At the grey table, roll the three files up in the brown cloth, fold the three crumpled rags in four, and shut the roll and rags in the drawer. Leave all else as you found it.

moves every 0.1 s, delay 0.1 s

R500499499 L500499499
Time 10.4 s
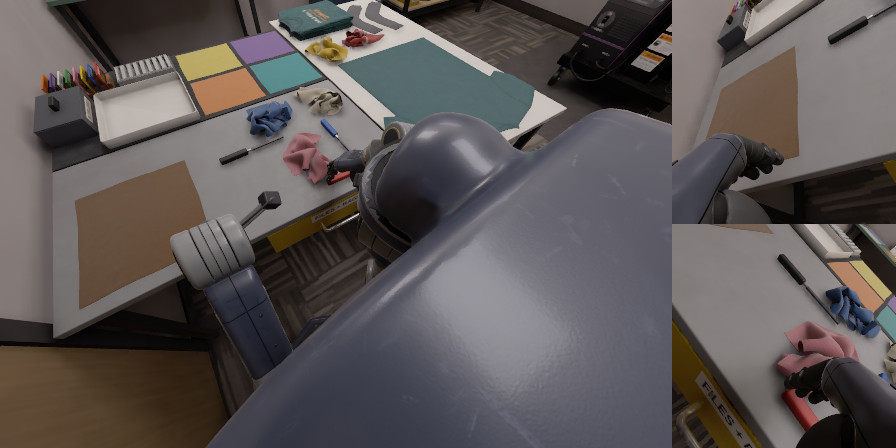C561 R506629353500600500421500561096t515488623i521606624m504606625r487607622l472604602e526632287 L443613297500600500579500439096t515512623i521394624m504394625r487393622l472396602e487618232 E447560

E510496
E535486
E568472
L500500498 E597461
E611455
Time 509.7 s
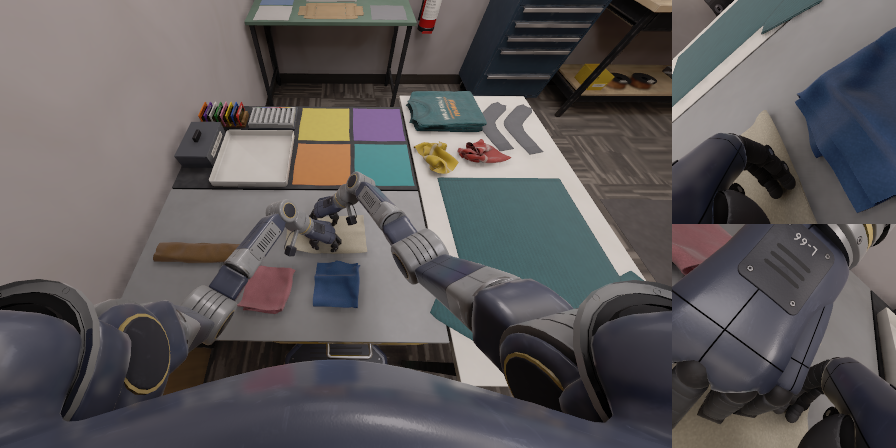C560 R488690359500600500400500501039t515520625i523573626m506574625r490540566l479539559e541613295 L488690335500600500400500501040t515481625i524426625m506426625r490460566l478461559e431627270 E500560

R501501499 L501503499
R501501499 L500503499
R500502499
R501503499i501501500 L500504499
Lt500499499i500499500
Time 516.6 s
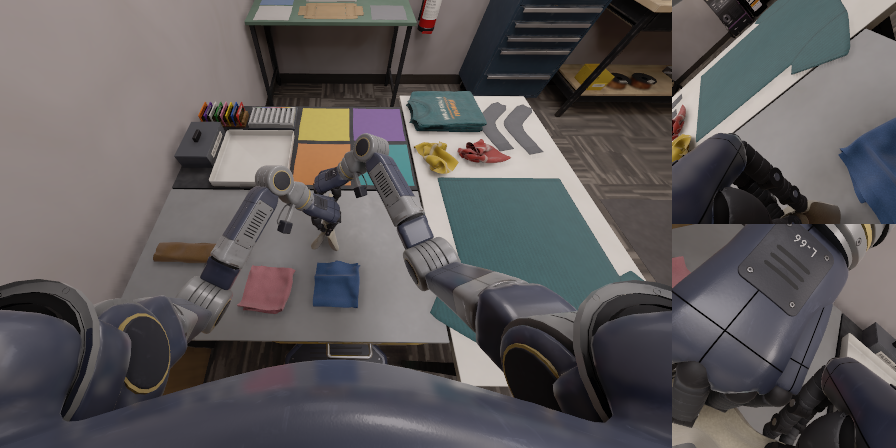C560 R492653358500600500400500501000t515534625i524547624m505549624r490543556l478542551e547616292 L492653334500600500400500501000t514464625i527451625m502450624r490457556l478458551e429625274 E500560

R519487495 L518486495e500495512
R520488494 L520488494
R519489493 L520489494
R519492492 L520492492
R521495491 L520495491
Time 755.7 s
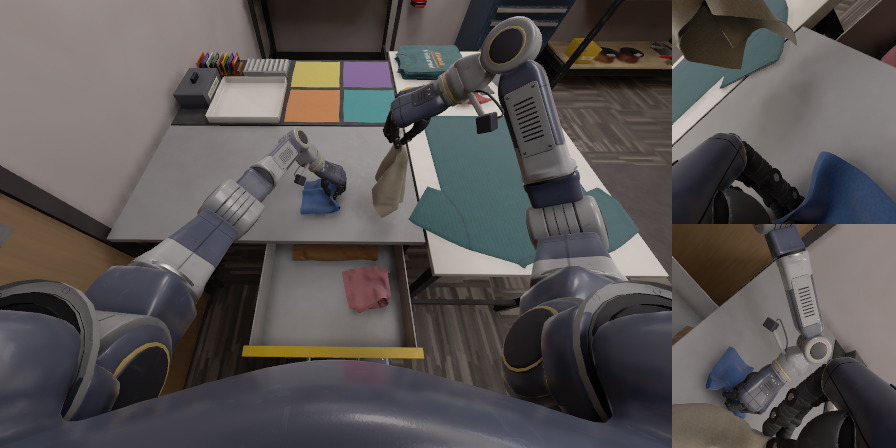C560 R535595360500597526400500501000t514538625i525549625m509552626r490543556l478542551e595587298 L496666376500600500400500509003t514468625i526451625m506449627r490460560l479459554e448594312 E500560

Lt504470489m498516491l500500498
Lr500499498l500499498
hold
L499499498i494513494r499499499
L498499497m498517490
L497498496t504470488r500499499
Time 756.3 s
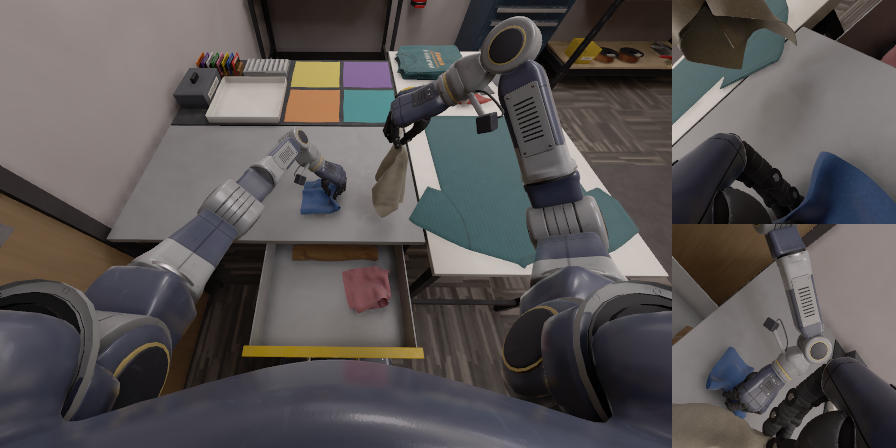C560 R535595360500597526400500501000t514538625i525549625m509552626r490543556l478542551e595587298 L497666376500600500400500509002t514468625i526452625m506449627r490458556l478458551e448594312 E500560

L497493496
L497490497500499500500
L497488497
L498488498
L498488498
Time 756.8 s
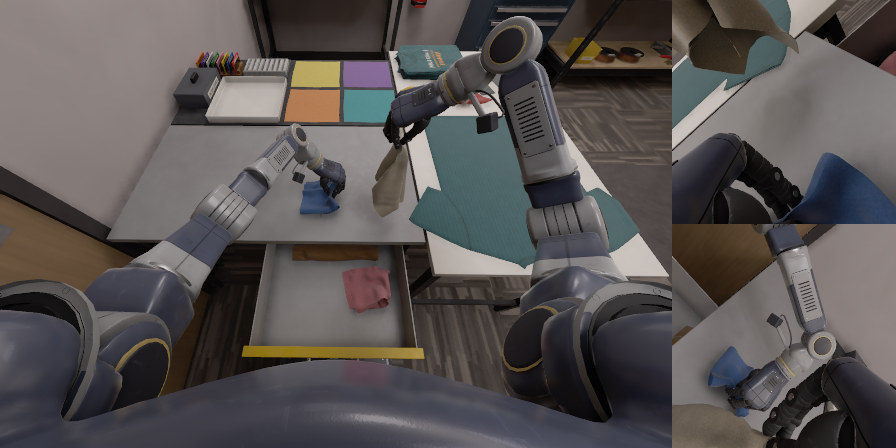C560 R535595360500597526400500501000t514538625i525549625m509552626r490543556l478542551e595587297 L495662375500600500400500508002t514467625i527452625m507449627r490457556l478458551e443597310 E500560

L498488498500499499500
L497488498
L496486498
L494485498500499500500
L494485498
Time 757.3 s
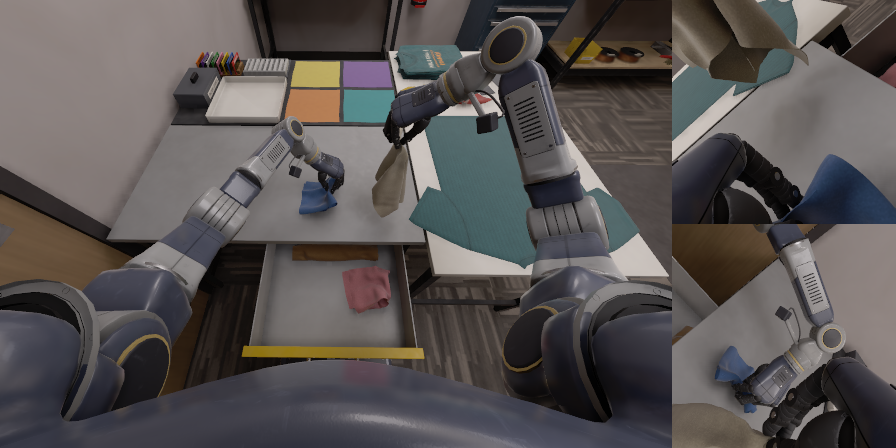C560 R535595360500597526400500501000t514538625i525549625m509552626r490543556l478542551e595587297 L494656375500600500400500507002t514467625i527452625m507449627r490457556l478458551e439598310 E500560

L494486498500499500500
L494485498
L494485497500499500500
L494485497
L494485496500499500500
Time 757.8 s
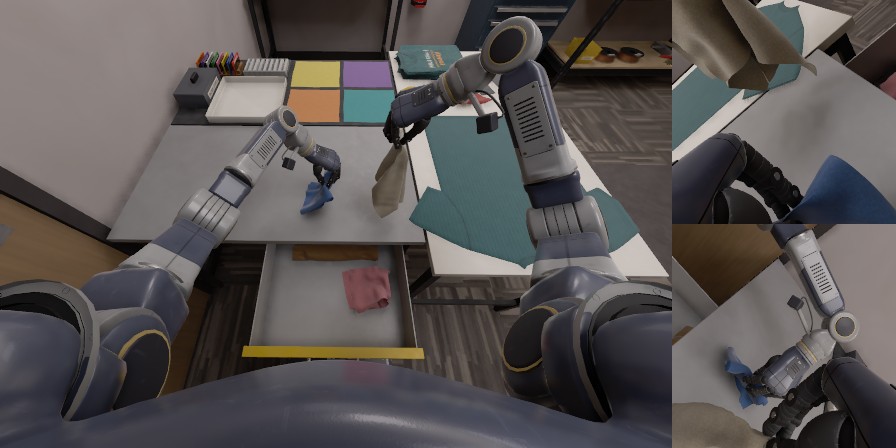C560 R535595360500597526400500501000t514538625i525549625m509552626r490543556l478542551e595587297 L491648374500600500400500505002t514467625i527452625m507449627r490457556l478458551e435598309 E500560

L494484496500498500500
L495484495
L495484495e491495501
L495483494500499500500e491496501
L494483494
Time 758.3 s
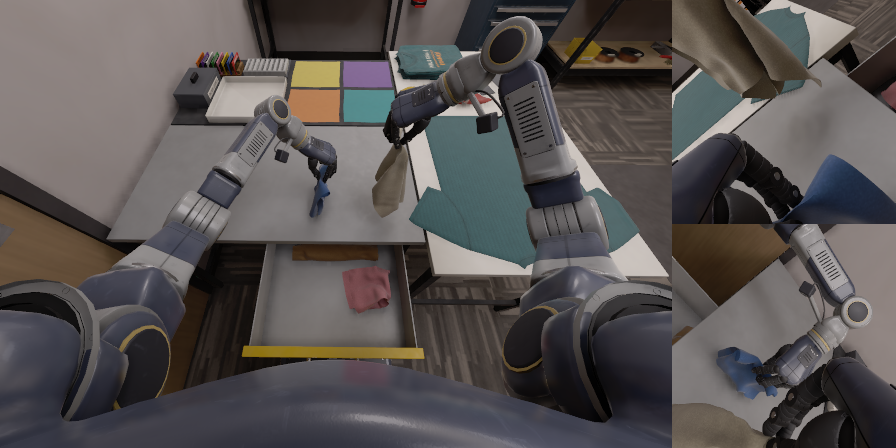C560 R535595360500597526400500501000t514538625i525549625m509552626r490543556l478542551e595587297 L488639372500600500400500503002t514467625i527452625m507449627r490457556l478458551e430598308 E500560

L495483494500499500500
L495485495
L497489496499499500500
L498493497
hold
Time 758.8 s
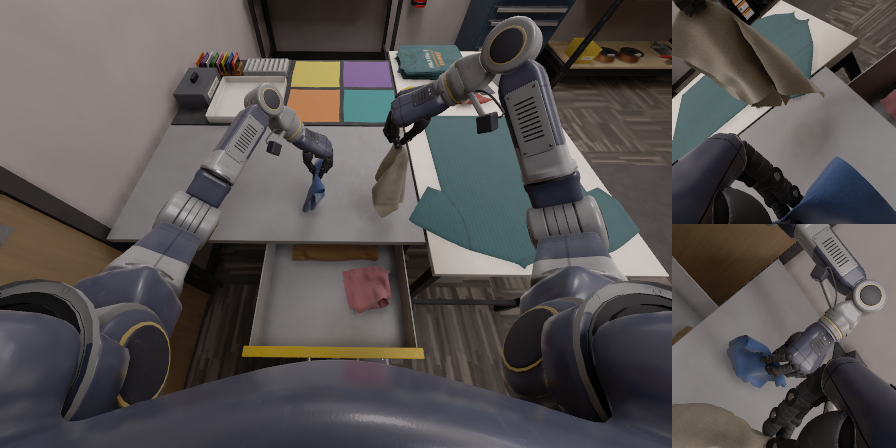C560 R535595360500597526400500501000t514538625i525549625m509552626r490543556l478542551e595587297 L486631370500600500400500501002t514467625i527452625m507449627r490457556l478458551e426597307 E500560

L499498499
hold
hold
L500500499501500500500
hold
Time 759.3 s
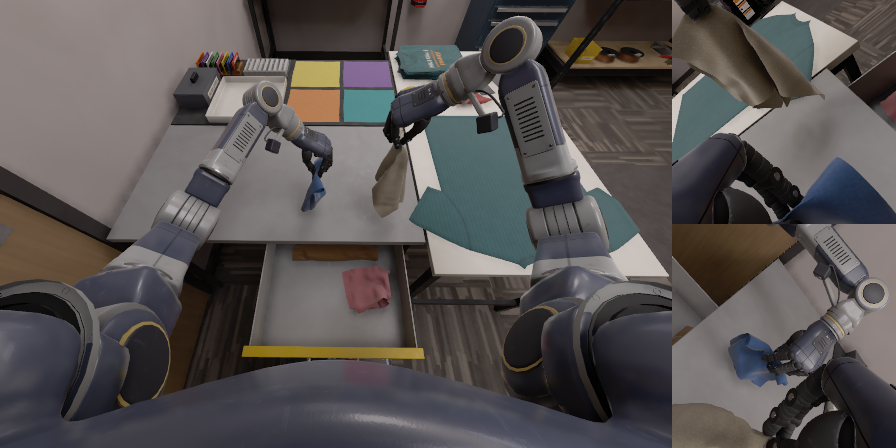C560 R535595360500597526400500501000t514538625i525549625m509552626r490543556l478542551e595587297 L486630370500600499400500501002t514467625i527452625m507449627r490457556l478458551e426597307 E500560

hold
hold
hold
hold
hold
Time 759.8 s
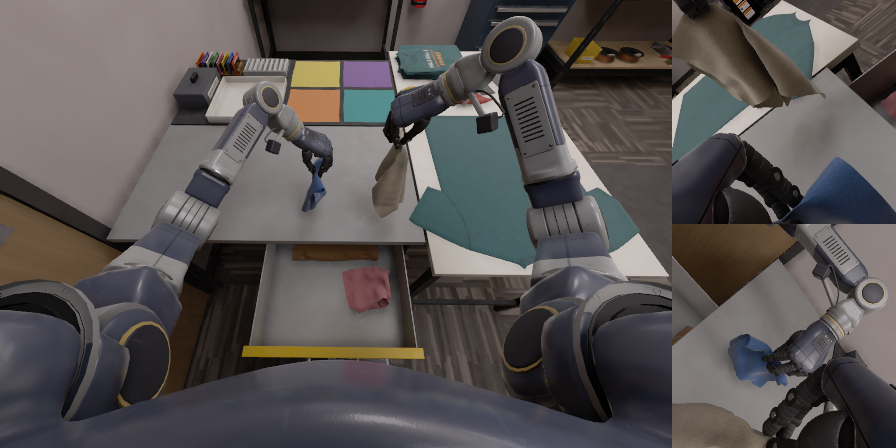C560 R535595360500597526400500501000t514538625i525549625m509552626r490543556l478542551e595587297 L486631370500600500400500501002t514467625i527452625m507449627r490457556l478458551e426597307 E500560

hold
hold
hold
hold
hold
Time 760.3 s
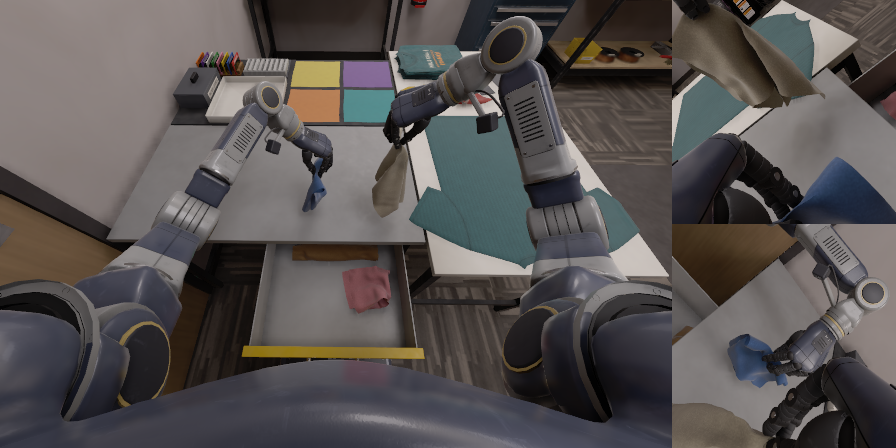C560 R535595360500597526400500501000t514538625i525549625m509552626r490543556l478542551e595587297 L486631370500600500400500501002t514467625i527452625m507449627r490457556l478458551e426597307 E500560

L499499496
L497499493
L496499488
L495499483
L493499480
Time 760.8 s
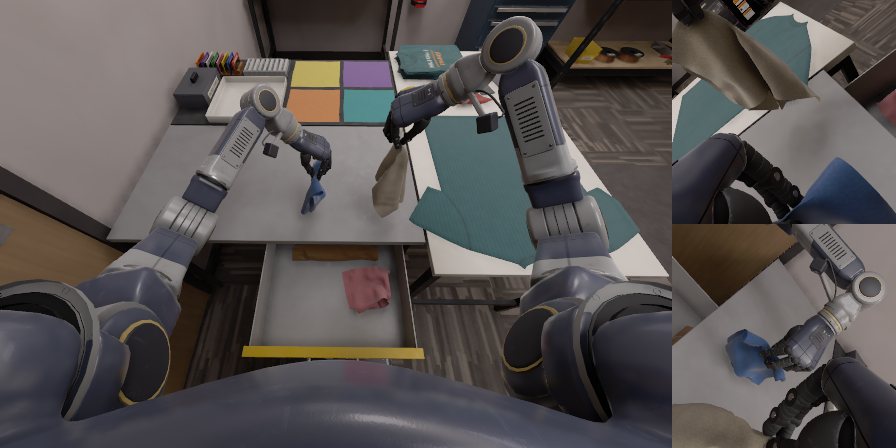C560 R535595360500597526400500501000t514538625i525549625m509552626r490543556l478542551e595587297 L485630366500600500400500501002t514467625i527452625m507449627r490457556l478458551e425599305 E500560

L492499477
L492498476
L492498476
L492499477
L492499477e491509486
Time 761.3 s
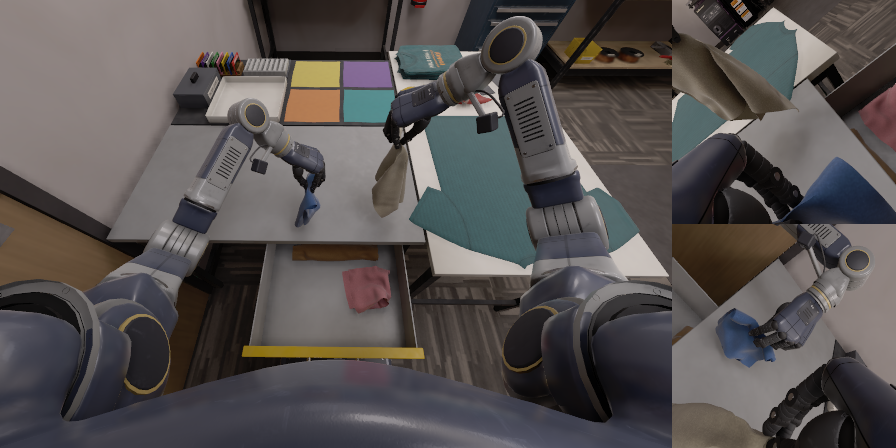C560 R535595360500597526400500501000t514538625i525549625m509552626r490543556l478542551e595587297 L480630354500600501400500501002t514467625i527452625m507449627r490457556l478458551e419606297 E500560

L493499477e491508486
L493499477
L492499476
L492500476
L491501476500500501500
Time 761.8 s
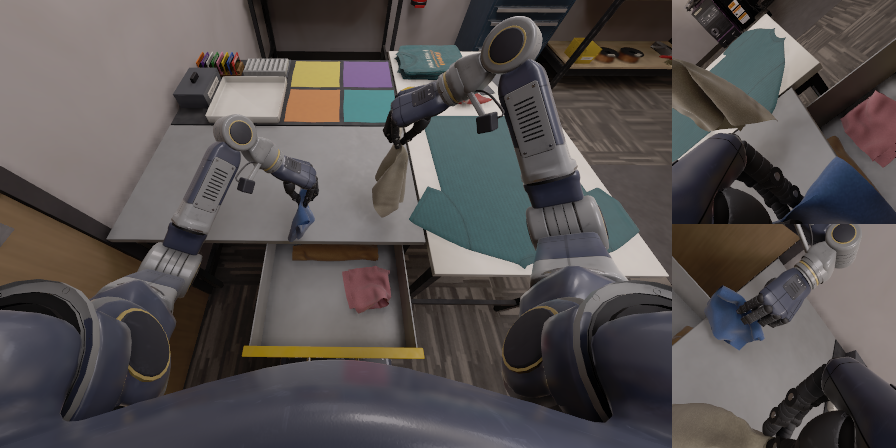C560 R535595360500597526400500501000t514538625i525549625m509552626r490543556l478542551e595587297 L476630342500600501400500501002t514467625i527452625m507449627r490457556l478458551e415612288 E500560

L490503476500500502500
L489504476499500502500
L488506476499500502500
L488507475500500503500
L488507475500500503500
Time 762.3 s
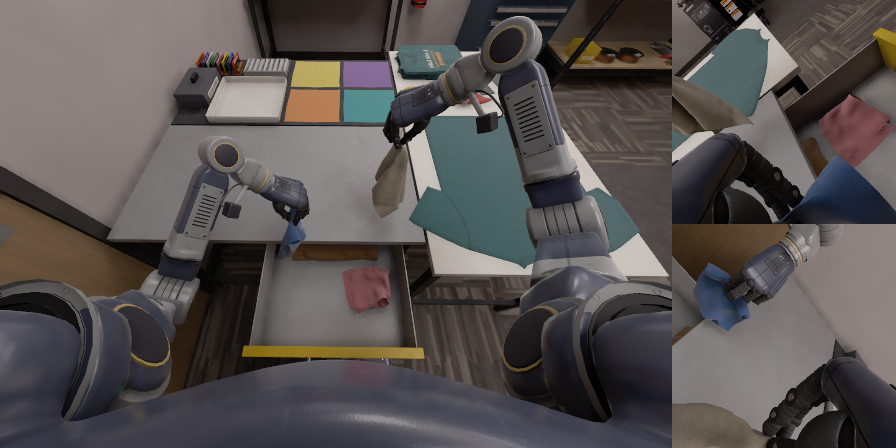C560 R535595360500597526400500501000t514538625i525549625m509552626r490543556l478542551e595587298 L470632329497600500400497501002t514467625i527452625m507449627r490457556l478458551e414619277 E500560

L489506475499500503500
L488507475499500503500e497506478
L488508476500500503500e492503477
L488509477500500503500e493502478
L490512481500501504500e495501480
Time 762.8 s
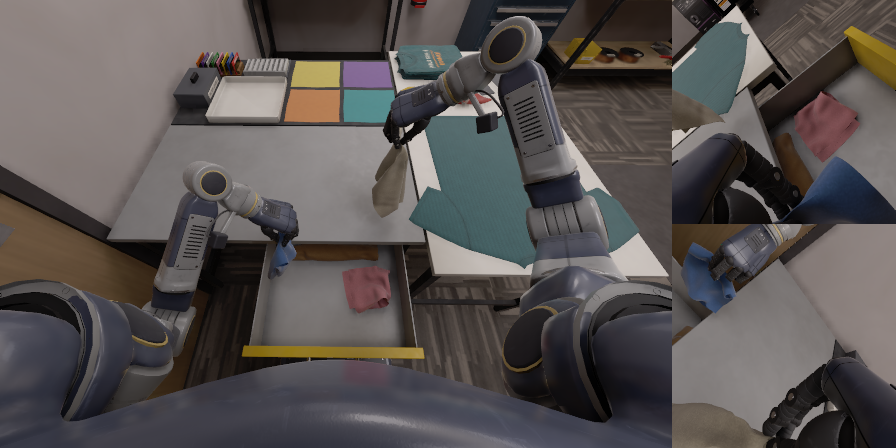C560 R535595360500597526400500501000t514538625i525549625m509552626r490543556l478542551e595587298 L463637316492600501400492500002t514467625i527452625m507449627r490457556l478458551e414624263 E500560

L492515485500500504500e495500482
L494519489499500504500e494499485
L494522492499500505500e499501487
L494524494500500505500e505503487
L495524495500500505500
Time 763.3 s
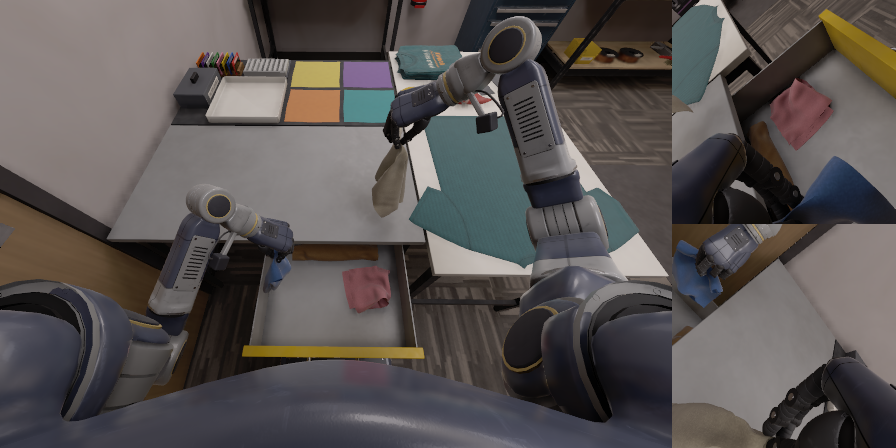C560 R535595361500597526400500501000t514538625i525549625m509552626r490543556l478542551e595587298 L459647310483599500401483500002t514467625i527452625m507449627r490457556l478458551e412625252 E500560

L496523496500500505500
L496522496500500504500
L497521496500500503500
L498519497500500503500
L498518499501500503500
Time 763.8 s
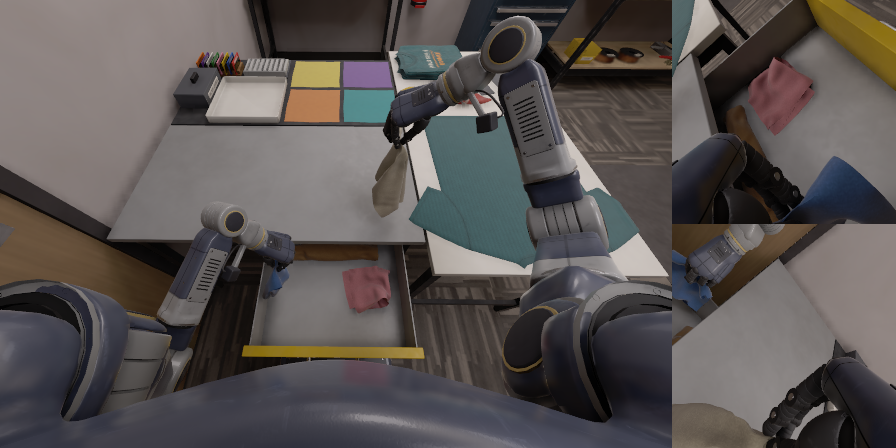C560 R535595361500597526400500501000t514538625i525549625m509552626r490543556l478542551e595587298 L456660308476597500403476500002t514467625i527452625m507449627r490457556l478458551e415626246 E500560

L499517499
L499514499500500501500
L499512499
L500509499500500501500
L500505499
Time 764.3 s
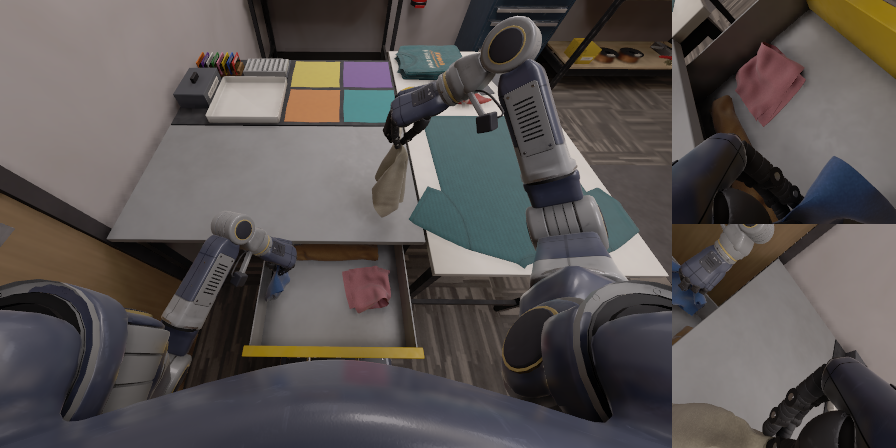C560 R535595361500597526400500501000t514538625i525549625m509552626r490543556l478542551e595587298 L456668308473596500404473500002t514468625i526452625m507449627r490457556l478458551e415626243 E500560

hold
hold
hold
hold
hold
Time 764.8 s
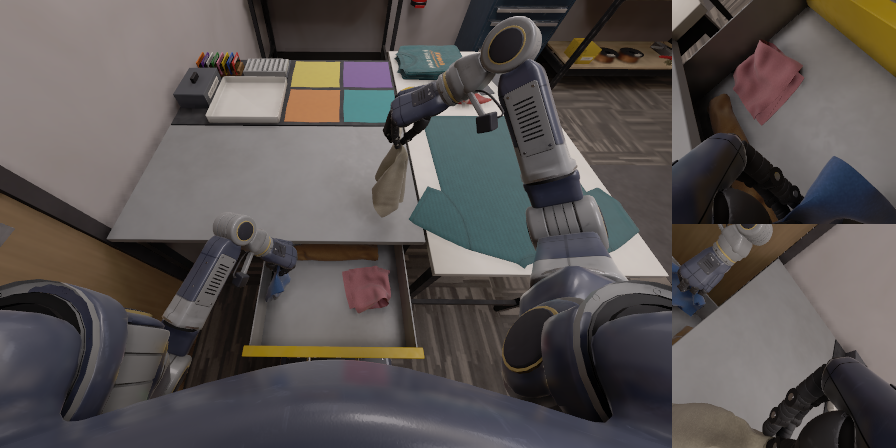C560 R535595361500597526400500501000t514538625i525549625m509552626r490543556l478542551e595587298 L456669308473596500404473500002t514468625i526452625m507449627r490457556l478458551e415626243 E500560

L500500500
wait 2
L500500499
hold
L505501499
L529509499500500502500
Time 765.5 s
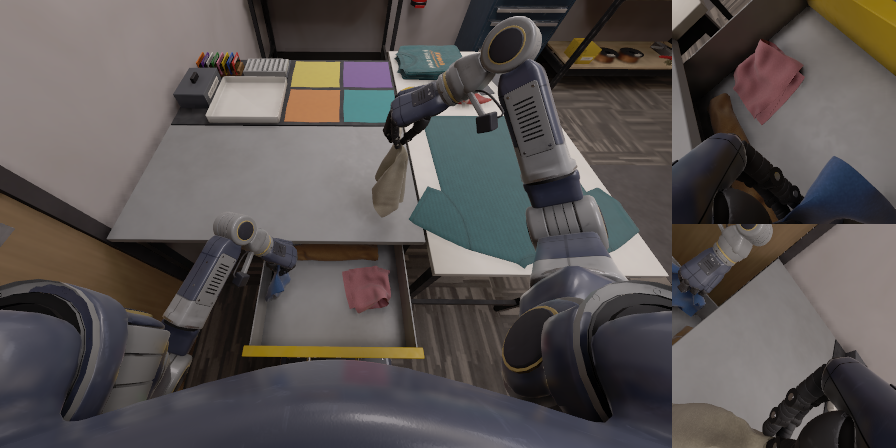C560 R535595361500597526400500501000t514538625i525549625m509552626r490543556l478542551e595587298 L456669308473596500404473500002t514468625i526452625m507449627r490457556l478458551e415626243 E500560

L553518499500500504500e533512513
L553524499501500504500e538512510
L542529499501500504500e532508505
L532532499501500503500e522504507
L525535498501501502500
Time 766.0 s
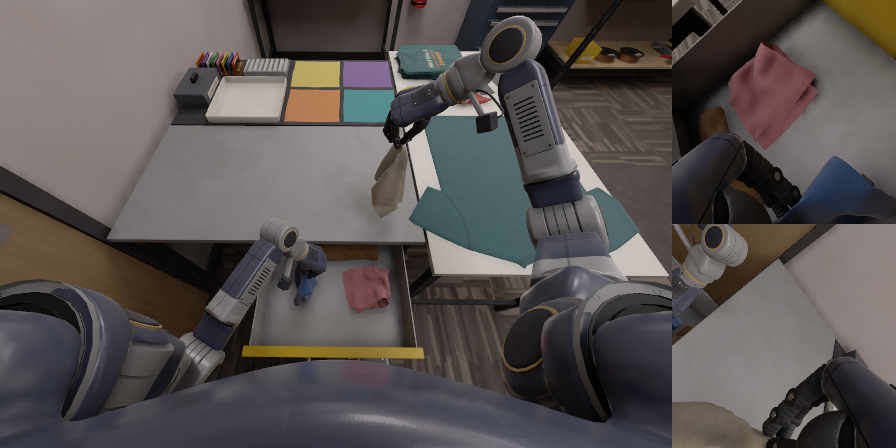C560 R535595361500597526400500501000t514538625i525549625m509552626r490543556l478542551e594587298 L477680308467594500406467500002t514468625i526452625m507449627r490457556l478458551e429631248 E500560

L519534500501500502500
L512527501
L507519501
L504512500
L501507499
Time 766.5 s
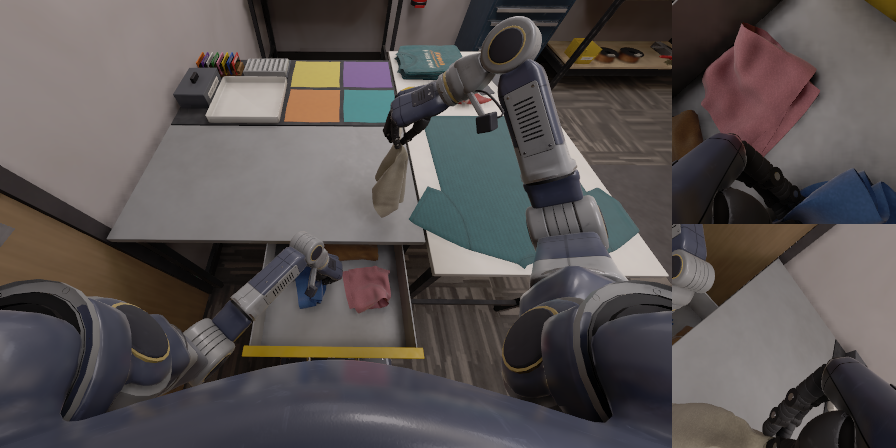C560 R535595360500597526400500501000t514538625i525549625m509552626r490543556l478542551e595587298 L487696308464593500407464500002t514468625i526452625m507450627r490457556l478458551e431631254 E500560

L500503499
Lm498516491
hold
hold
hold
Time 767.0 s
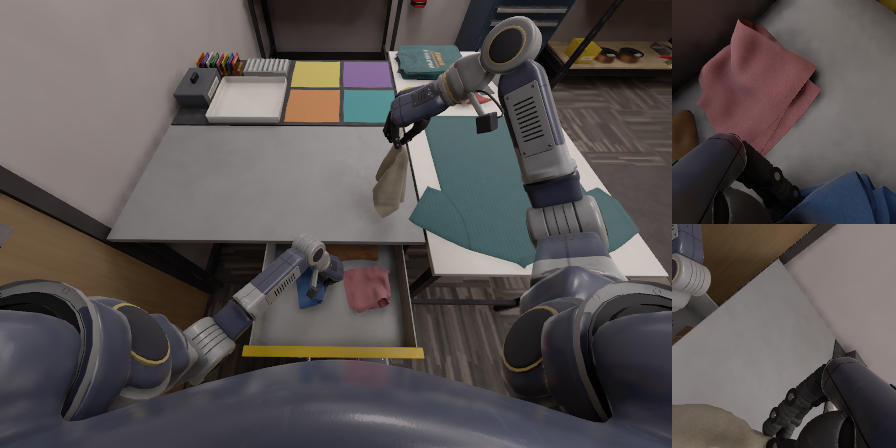C560 R535595361500597526400500501000t514538625i525549625m509552626r490543556l478542551e595587298 L488698308464593501407464500002t514468625i526452625m506450627r490457556l478458551e431631254 E500560

hold
hold
hold
hold
hold
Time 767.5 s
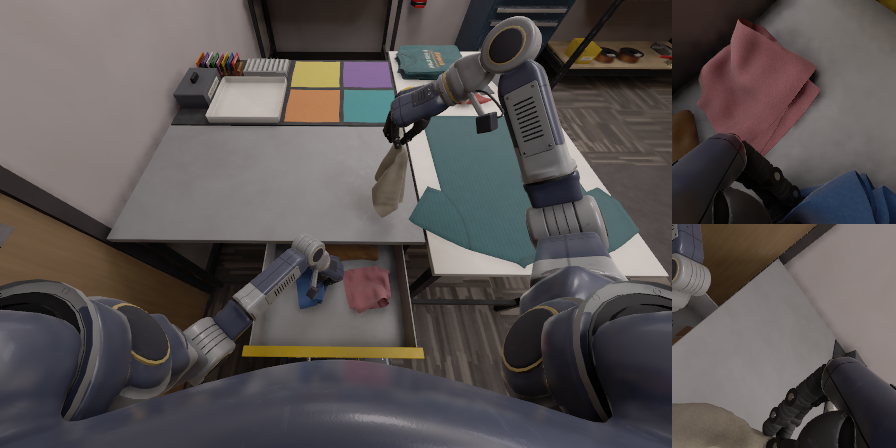C560 R535595361500597526400500501000t514538625i525549625m509552626r490543556l478542551e595587298 L488698308464593501407464500002t514468625i526452625m506450627r490457556l478458551e431631254 E500560

hold
hold
hold
hold
hold
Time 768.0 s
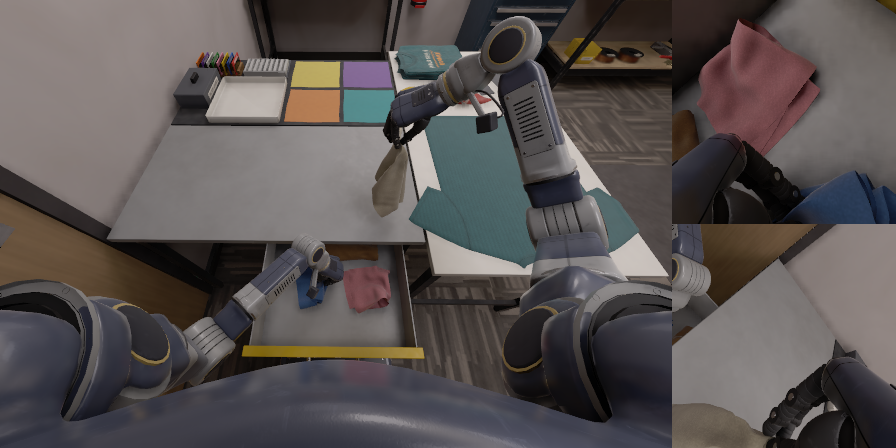C560 R535595361500597526400500501000t514538625i525549625m509552626r490543556l478542551e595587298 L488698308464593501407464500002t514468625i526452625m506450627r490457556l478458551e431631254 E500560

hold
hold
hold
L499498499
L500495499
L501493499
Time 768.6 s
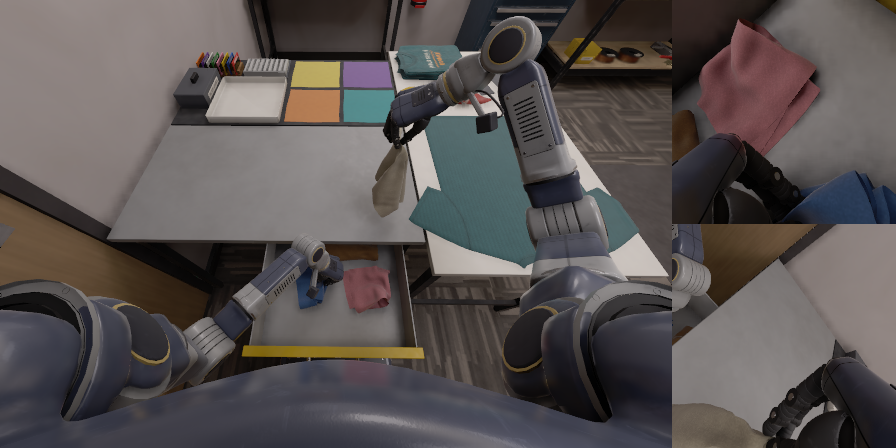C560 R535595361500597526400500501000t514538625i525549625m509552626r490543556l478542551e595587298 L487698308464593501407464500002t514468625i526452625m506450627r490457556l478458551e431631254 E500560

L501491499
L501490499
L501490499
L501490499
L501491499
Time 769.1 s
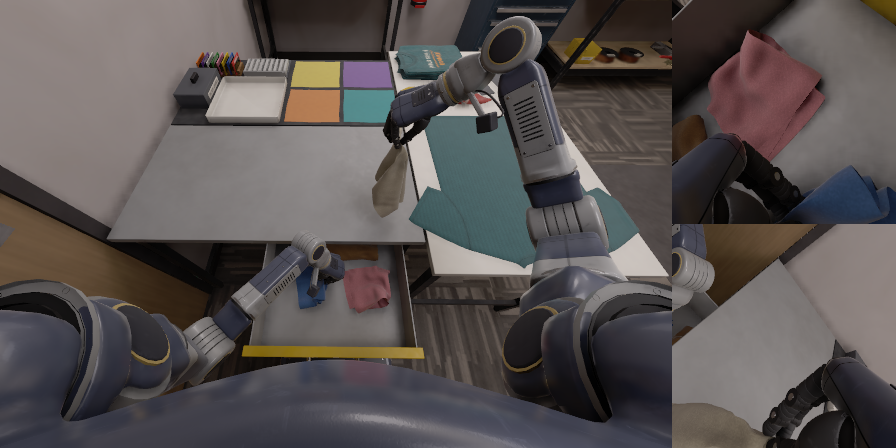C560 R535595361500597526400500501000t514538625i525549625m509552626r490543556l478542551e595587298 L488693308464593501407464500002t514468625i526452625m506450627r490457556l478458551e431631254 E500560

L502494500
L504497499499501500500
L505500499
L506502499
L507502499
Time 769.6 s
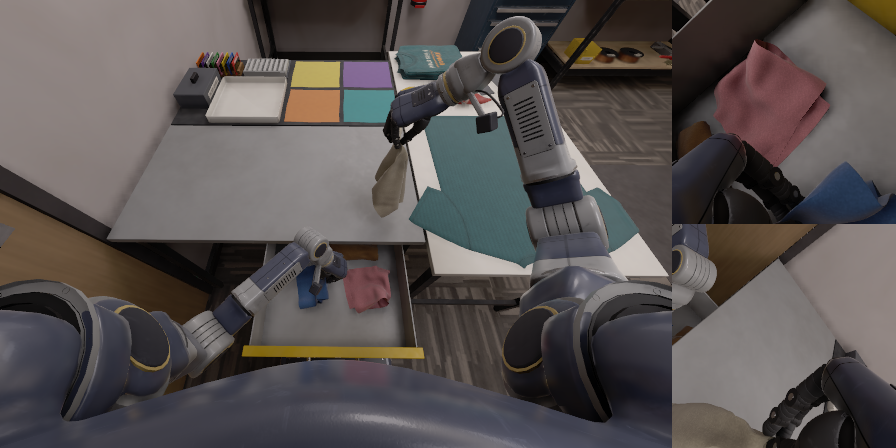C560 R535595361500597526400500501000t514538625i525549625m509552626r490543556l478542551e595587298 L490690308464593500407464501002t514468625i526452625m506450627r490457556l478458551e430630258 E500560

L507502499
L506503499
L505504499
L504505499
L504506499
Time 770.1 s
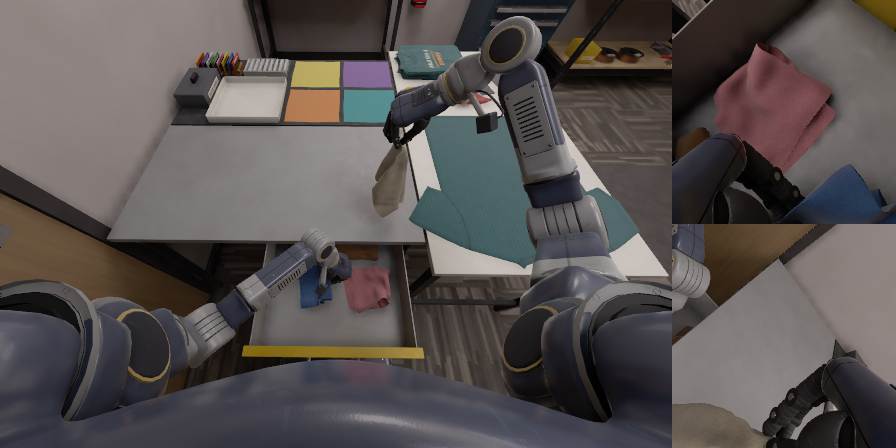C560 R535595360500597526400500501000t514538625i525549625m509552626r490543556l478542551e595587298 L494692308464593500407464501002t514468625i526452625m506450627r490457556l478458551e431630261 E500560

L503506499
L503506500
L504506500
L503506499
L503504499501500499500
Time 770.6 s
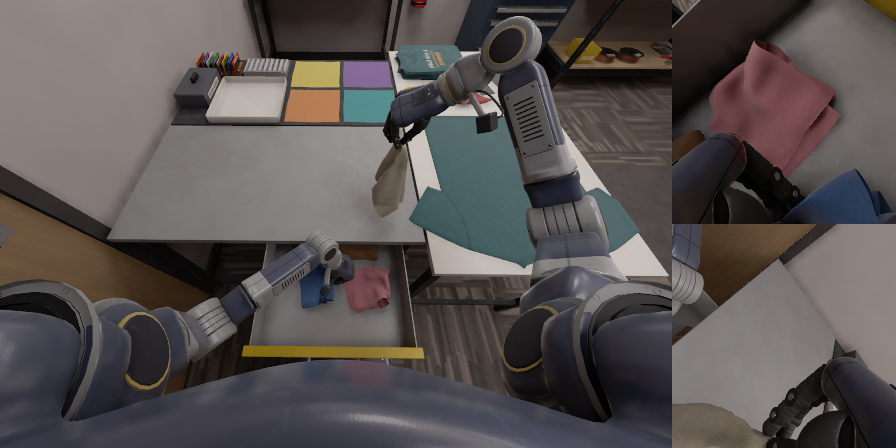C560 R535595360500597526400500501000t514538625i525549625m509552626r490543556l478542551e595587298 L496696308464593500407464501002t514468625i526452625m506450627r490457556l478458551e431629264 E500560

L502503499
hold
hold
hold
L501500499500500499500t503473490i494510496m499513492r500500501l500500501
L502500499500500498500t502486495i497500499m500501496r500500503
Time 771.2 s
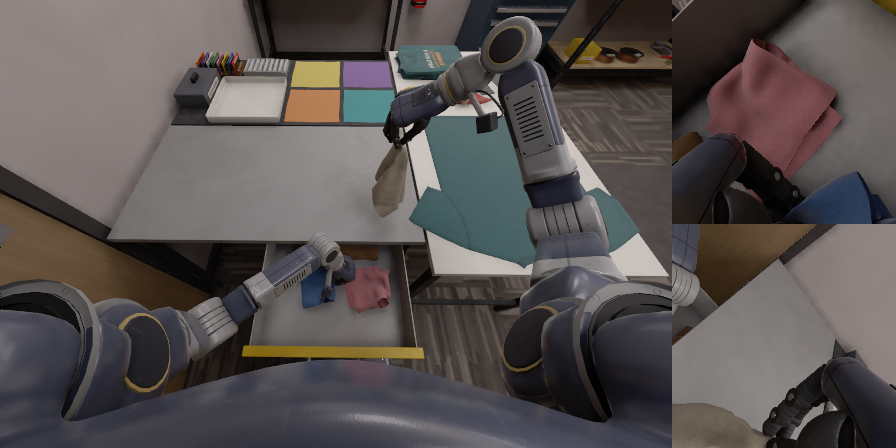C560 R535595360500597526400500501000t514538625i525549625m509552626r490543556l478542551e595587298 L498698308465594501406465501002t514468625i526452625m506450627r490457556l478458551e432629264 E500560

L502499499500500498500t501501499i498486501m500486500r500502508l501501504
L502499500500500497500t501507500i500484501m499483500r500502505l501502505
L502500500500500497500t501510500i498484499m500486498r500501503
L502500499500500498500t500507500i499491499m500494498r500500502
L503499499500500497500t500502500m500499499l500500502
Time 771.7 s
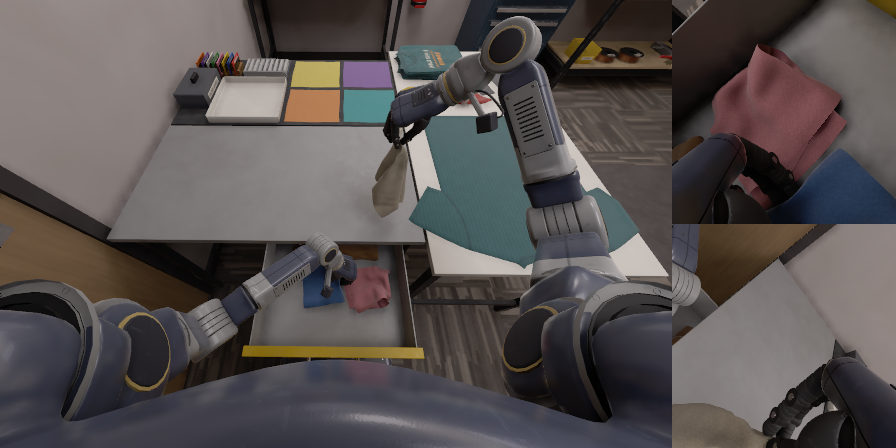C560 R535595360500597526400500501000t514538625i525549625m509552626r490543556l478542551e595587298 L499698308469595500405469501023t515472624i524435626m506433626r490459562l479460556e432630263 E500560

L503499499500500497500i500500501r500500502
L502499499500499497500i500501500r500500502l500500502
L502500499i500501500
L502500499500500498500l500501501
L502499499500500497500
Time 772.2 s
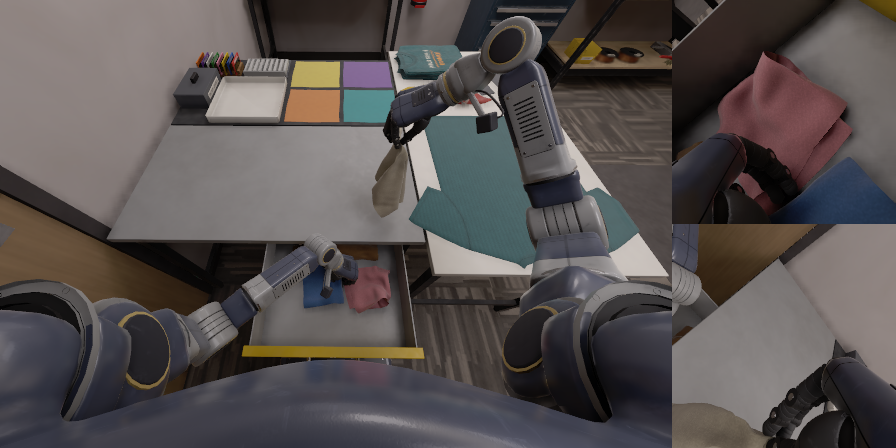C560 R535595360500597526400500501000t514538625i525549625m509552626r490543556l478542551e595587298 L501698308473596500404473500027t515474624i524433625m506432625r490459566l479460559e432630262 E500560

L501499499
hold
hold
hold
L500498499501500499500
L501497499501500498500
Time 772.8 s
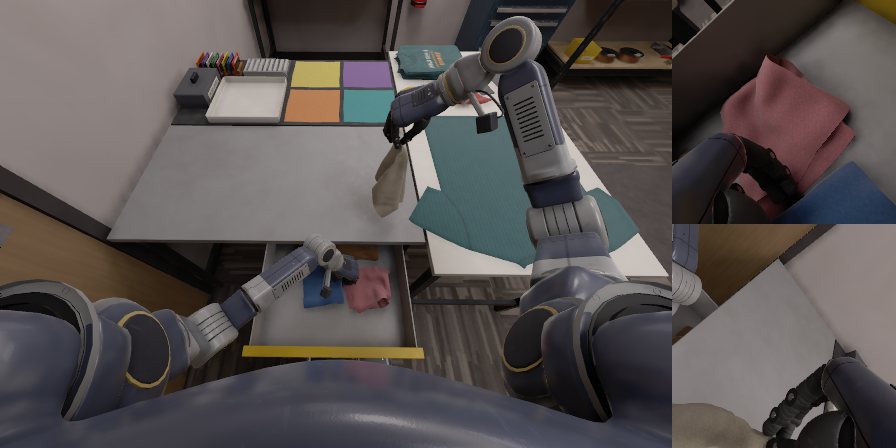C560 R535595360500597526400500501000t514538625i525549625m509552626r490543556l478542551e595587298 L502698308476597500403476500027t515474624i524432625m506432625r490459566l478461559e432630261 E500560

L502496499500501497500
L501496499
L501496500500500498500
L501496500500500497500
L501495499500500497500
